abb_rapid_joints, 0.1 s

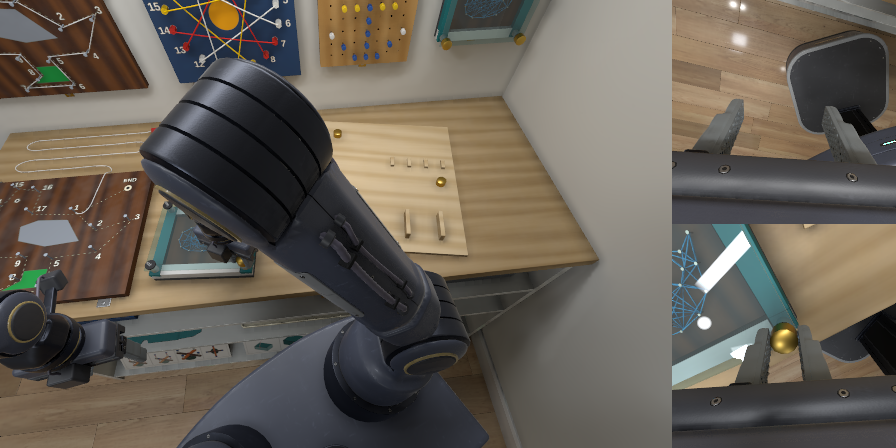R joints -61 47 -46 114 21 40 62, 383 -54 71, 0 1 -100, -83 -56 0, 24. L joints -3 9 6 131 -29 47 9, 311 200 121, 0 0 -100, -35 -94 0, 72. Torso joints 510. Base. Head -36 58. Camera 28 -39 689, 43 -31 -85, -59 -81 0
T_ROB_R: MoveAbsJ [-60.8,46.8,-45.8,113.6,21.2,40.4,62.1], vmax, fine, tool0;
T_ROB_R: g_MoveTo 24.3;
T_ROB_L: MoveAbsJ [-3.0,8.6,6.0,131.0,-28.8,47.4,9.5], vmax, fine, tool0;
T_ROB_L: g_MoveTo 72.3;
Set_torso [510.3];
Set_base [0.0,0.0,0.0];
Set_head [-35.9,58.2];

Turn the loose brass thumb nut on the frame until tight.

T_ROB_R: MoveAbsJ [-64.6,50.7,-51.9,113.4,29.4,42.6,82.5], vmax, fine, tool0;
T_ROB_R: g_MoveTo 0.2;
Set_base [0.0,-0.1,0.0];
Set_head [-35.8,58.1];
